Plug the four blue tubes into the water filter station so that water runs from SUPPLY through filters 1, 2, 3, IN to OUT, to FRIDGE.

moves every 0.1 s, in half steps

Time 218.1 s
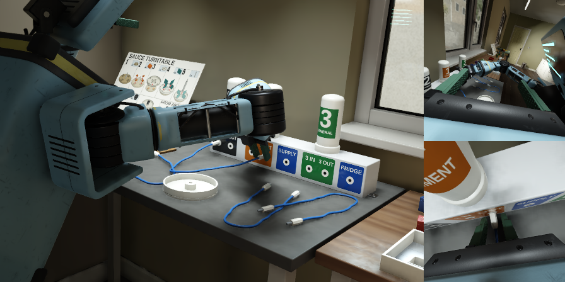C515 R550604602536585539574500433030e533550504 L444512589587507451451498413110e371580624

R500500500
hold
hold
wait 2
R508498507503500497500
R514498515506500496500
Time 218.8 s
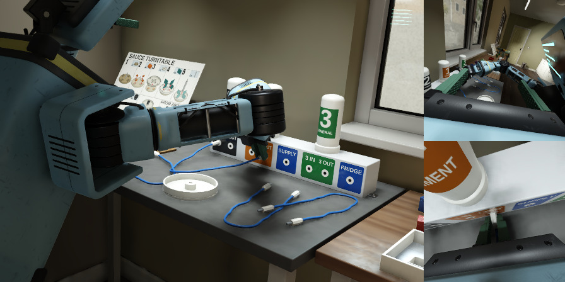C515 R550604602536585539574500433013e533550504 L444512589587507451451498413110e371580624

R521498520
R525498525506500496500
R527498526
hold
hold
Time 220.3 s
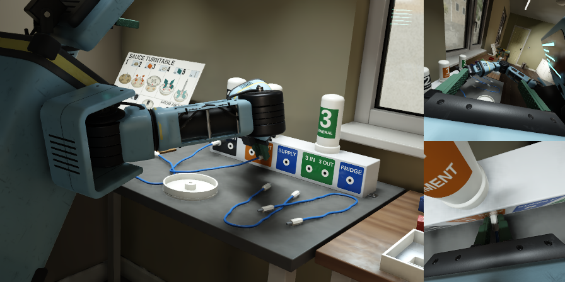C515 R551604602536585539574500433025e533551505 L444512589587507451451497413110e371580624

hold
hold
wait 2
R500500500
hold
hold
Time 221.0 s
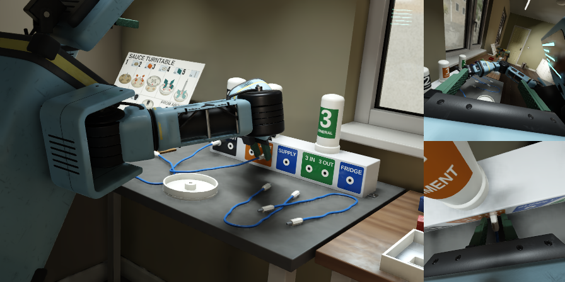C515 R551604603536585539574500433030e533551505 L444512589587507451451497413110e371580624

R492480491
R484460478
R484450459502498501500
R491458438500496500500e515474435
R506476420501492498500
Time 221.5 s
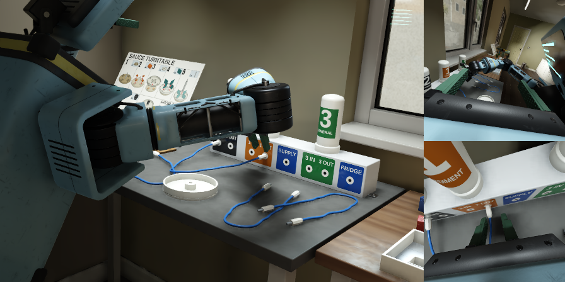C515 R548594592535585540575500434030e535546496 L444512589587507451451497413110e371580624

R515498410501490498500
R523508404500490500500
R523510404500490500500
R523510406500492500500
R523510406500492500500
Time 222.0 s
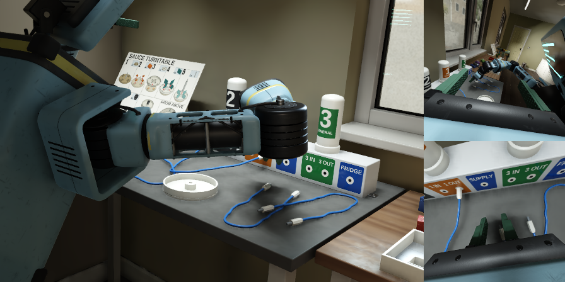C515 R553596568532584544581500441030e538550468 L444512589587507451451497413110e371580624

R523510404500490500500
R523510404501490498500
R521510410501492498500
R520508420500492500500
R516506438500494500500
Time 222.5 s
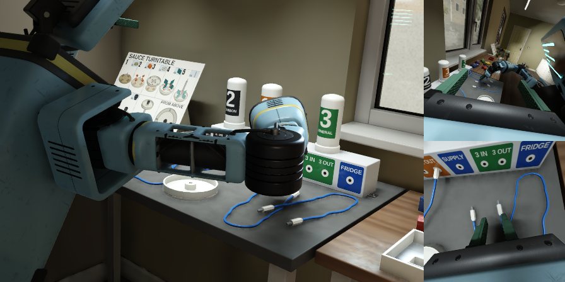C515 R559599543529583547586500448030e532557442 L444512589587507451451498413110e371580624

R510504457500496500500
R505502478
R502502494
hold
hold
R506512513
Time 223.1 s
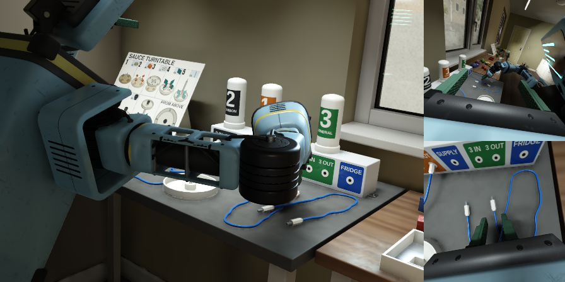C515 R560600538528583548587500450030e530559436 L444512589587507451451497413110e371580624

R515524526497502501500
R520534536497504501500
R521538539499504502500
R518536534e515492537
R513532523500502500500e511494529
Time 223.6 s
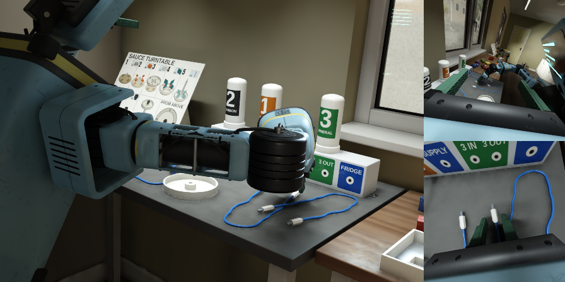C515 R565608546528584546585500448030e534558446 L444512589587507451451497413110e370580624

R506524513e507500517
R503518505e504502508
R501508503
hold
hold
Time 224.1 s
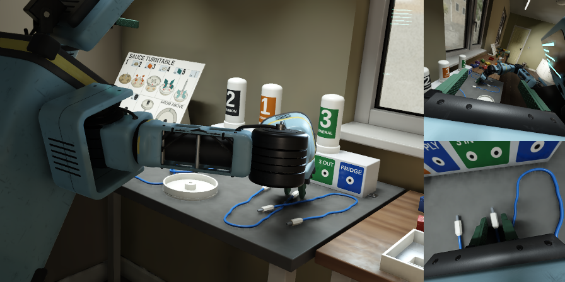C515 R566612548528584546585500447030e535558449 L444512589587507451451498413110e371580624

hold
R500504500
hold
R500504500
hold
hold
R500504500
hold
R500506500
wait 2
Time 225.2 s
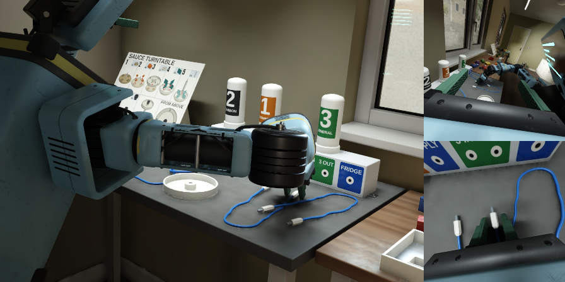C515 R566613548529584546585500447030e535558449 L444512589587507451451498413110e371580624

R500504500499500502470
R500502500
hold
R497502501
hold
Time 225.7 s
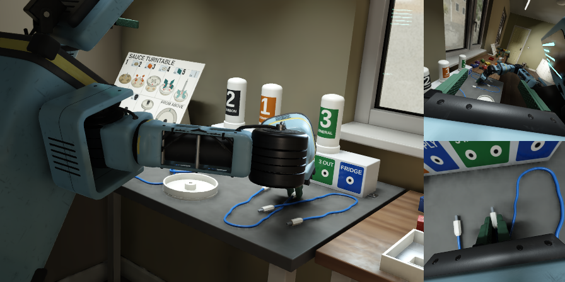C515 R566613548528584546585500447013e535558449 L444512589587507451451497413110e371580624

hold
hold
hold
R500478500
R502454507500502500500
R508446539501510498500
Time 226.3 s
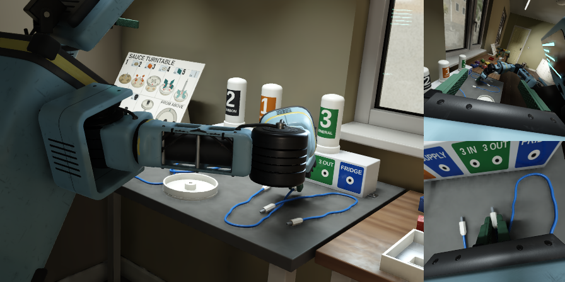C515 R566608548528584545585500447013e535557449 L444512589587507451451498413110e371580624

R514454572501518498500
R518470586501522498500e517470594
R519486582503520499500
R519504557503512499500
R516520533
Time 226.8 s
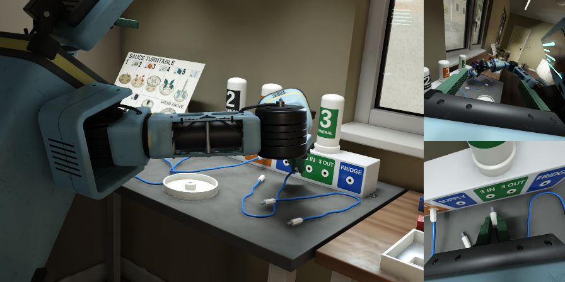C515 R571602569536584541575500434013e538552470 L444512589587507451451497413110e371580624

R510516514500502500500
R503506503
hold
hold
R508502507
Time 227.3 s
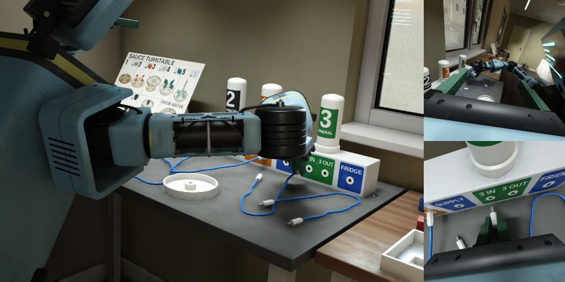C515 R572604570537584541574500433013e539552472 L444512589587507451451498413110e371580624

R514504515500502500500
R513504517
R512502515
R513500513
R513500513
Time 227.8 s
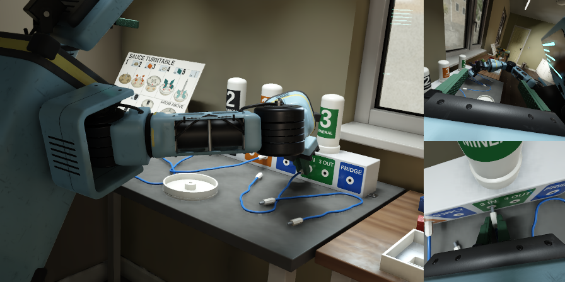C515 R576605574537584540574500432013e539553477 L444512589587507451451498413110e371580624

R511500512503500499500
R511500512
R509498509
hold
hold
R513498513503500497500
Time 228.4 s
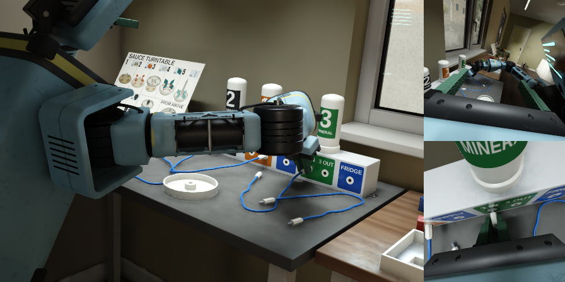C515 R577605575537584540574500432013e539553479 L444512589587507451451498413110e371580624

R517498518504500495500
R520498521
R520498521506500496500
R517496518
R513496513
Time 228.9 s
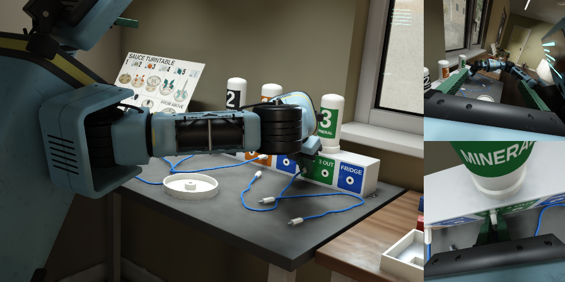C515 R579605577537583541574500433013e539553481 L443512589587507451451498413110e371580624

hold
R511496510
R503498503503502499500
R496498494500502500500e501492492
R492498491
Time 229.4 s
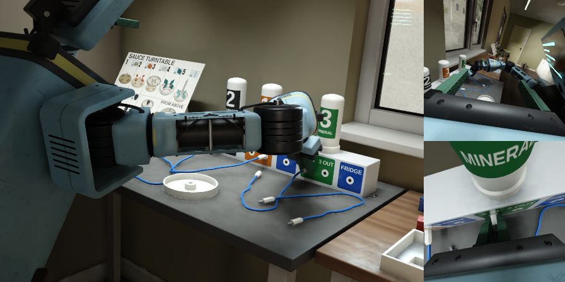C515 R579605577538583541574500432013e539553481 L444512589587507451451497413110e370580624

R491498491499500502500
hold
R491498491497500501500
hold
R492498491
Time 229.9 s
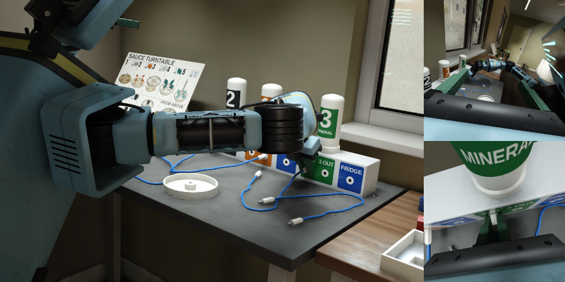C515 R579605577538583541574500432013e539552480 L444512589587507451451497413110e370580624

hold
R492498491497500501517
R496500494
R502498501
hold
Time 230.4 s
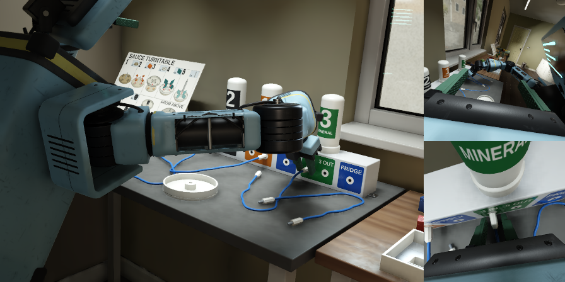C515 R578605576538583540574500432030e538552480 L444512589587507451451498413110e370580623

hold
hold
R500500500
R498498499500500500503
R491480491
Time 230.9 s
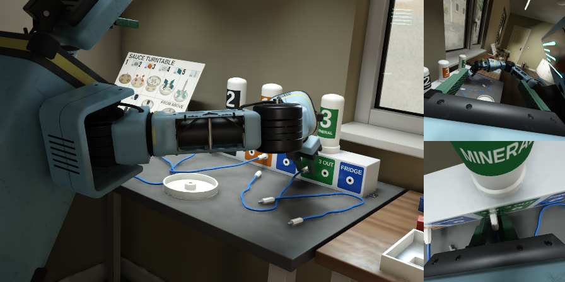C515 R578605576537584540574500432033e538552481 L444512589587507451451497413110e370580624

R481460481
R457454477500494500500
R435460480500488500500
R414484492500480500500
R402506503500474500500e499498478
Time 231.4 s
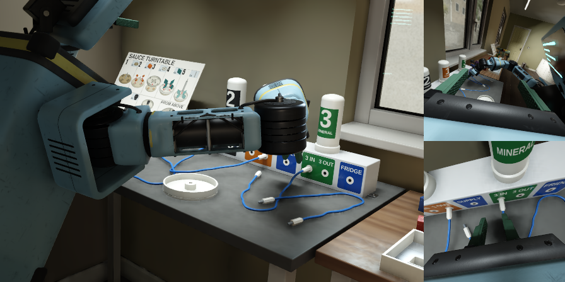C515 R564596572534583544579499439033e538550472 L444512589587507451451498413110e370580624

R401518507500472500500e499500489
R407516507502474501500e500504494
R427514505501480503500e500500494
R451510503499486502500
R474504502
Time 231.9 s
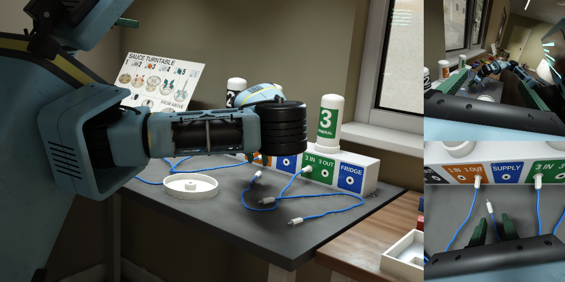C515 R542600574524583550590500457033e538550470 L444512589587507451451498413110e371580624

R494502500500498500500
hold
hold
R504512514500496500500
R510526528500492500500
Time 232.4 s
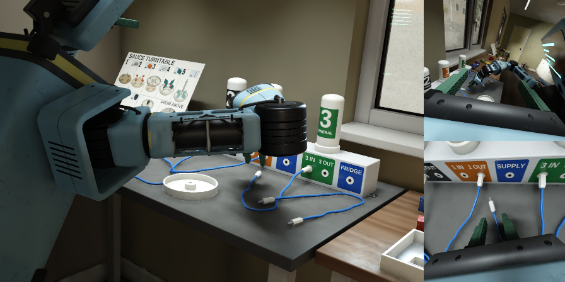C515 R542601575523583551591500459033e538550471 L444512589587507451451498413110e371580624

R515536539500490500500
R516540541500490500500
R511538535500492500500
R508532526
R506524515
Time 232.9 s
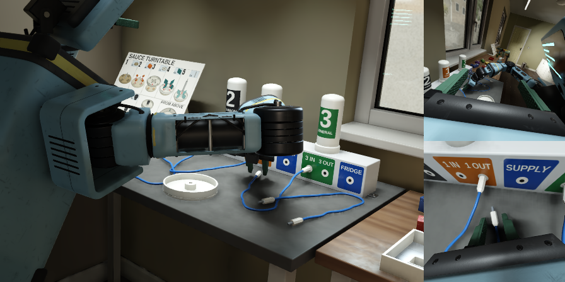C515 R545611584519583552594500466033e539554480 L444512589587507451451497413110e371580624

R502518507
R499510502
hold
R500504500
hold
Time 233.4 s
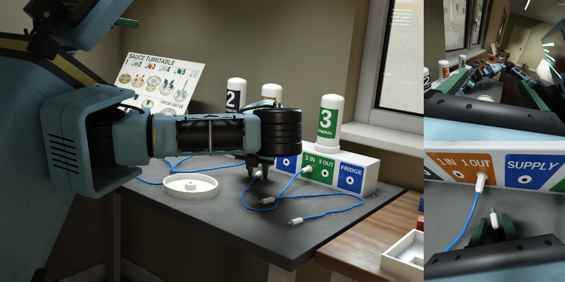C515 R546613585520583552594499466033e539555481 L444512589587507451451498413110e371580624

R500504500499500502467
hold
hold
R497502501
hold
hold
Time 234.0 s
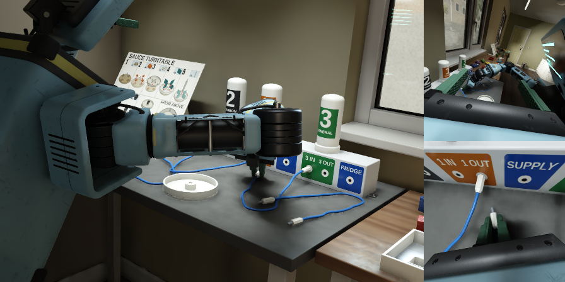C515 R546613585519583552594500466013e539555481 L444512589587507451451498413110e371580624

R500476500
R497452503500502500500
R475446523500510500500e494470525
R451456547500518500500e489466558
R435470563500522500500e484474581
